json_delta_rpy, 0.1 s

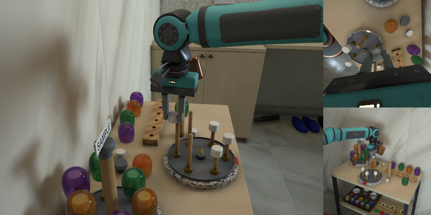R 616 -247 958, 1 0 -100, 97 -23 1, 29. Camera 621 371 1316, 4 -88 -47, -100 -4 0

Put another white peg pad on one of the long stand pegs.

{"arm": {"position": {"x": -12.0, "y": 8.7, "z": -0.2}, "rotation": {"roll": -0.1, "pitch": 0.0, "yaw": -1.4}, "grip": 0.21}}
